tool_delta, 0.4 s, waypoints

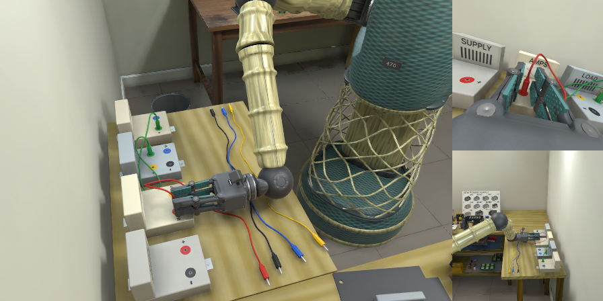R -105 620 502, -96 0 -26, -26 1 96, 22. Base. Camera 688, 0 68 73, 100 0 0

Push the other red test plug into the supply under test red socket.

R529489419494457529500 B500500500
